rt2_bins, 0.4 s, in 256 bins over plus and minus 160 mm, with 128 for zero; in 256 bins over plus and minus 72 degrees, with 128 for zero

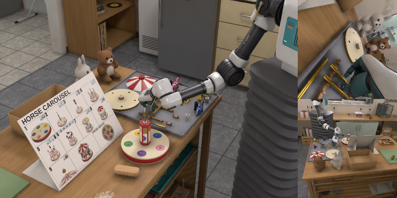R 406 -457 826, -37 -21 -90, 49 -87 0, 5, tips 15 32 125, 16 61 126, 6 44 75, -10 40 66, -22 39 60. Base. Camera 1153 892 1860, -41 -74 -54, -88 48 0

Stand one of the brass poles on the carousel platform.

0 128 128 128 128 128 128 255 128 131 127 129 120 128 128 128 128 128 128 128 128 128 128 128 128 128
